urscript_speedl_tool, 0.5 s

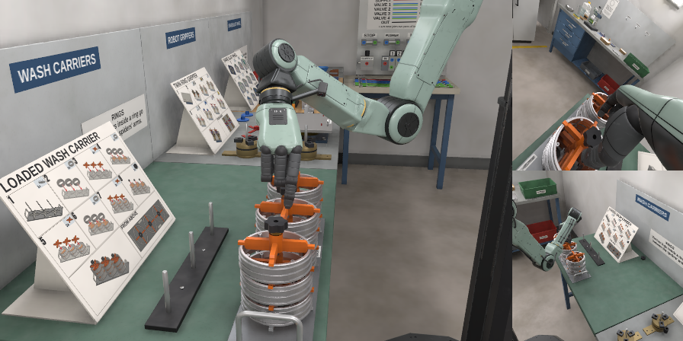R 53 348 831, 0 100 0, -1 0 -100, 49, tips 19 9 149, 20 103 150, 8 52 90, -13 49 80. Base. Camera 543, -1 35 94, 100 2 0

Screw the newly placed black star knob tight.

speedl(in_tool([0.028, 0.060, 0.002, 0.00, 0.00, -0.01]), a=5)
rq_move(157)
set_thumb([0.001, 0.006, 0.001])
set_index([0.000, 0.000, 0.000])
set_middle([0.000, 0.000, 0.000])
set_ring([0.000, 0.000, 0.000])
set_base([0.000, 0.000, 0.000])
